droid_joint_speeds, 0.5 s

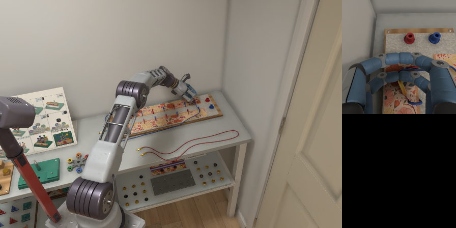R joints -14 66 51 127 -50 -1, 1152 58 54, 49 -50 -71, -70 -72 2, 0, tips 18 -4 130, 18 5 131, -18 6 131, -18 -7 131. Torso joints 376. Camera -12 -548 1082, 62 41 -66, 51 -86 -5

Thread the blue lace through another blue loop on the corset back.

[0.05, -0.23, 0.37, -0.10, 0.12, 0.12, 1.00, 0.000, 0.000, 0.000, 0.000, 0.000, 0.000, 0.000, 0.000, 0.000, 0.000, 0.000, 0.000, 0.000]
